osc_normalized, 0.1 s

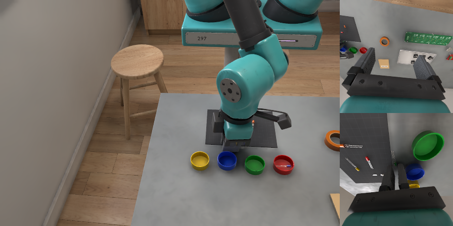R 656 -38 20, 2 -8 -100, 98 21 0, 12. L 543 259 214, 0 0 -100, 0 100 0, 94. Camera 1103 -47 584, -67 -19 -71, -19 98 -9

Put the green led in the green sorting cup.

[-0.001, -0.001, -0.005, 0.000, 0.000, 0.000, 0.75, 0.000, 0.000, 0.000, 0.000, 0.000, 0.000, -1.00]
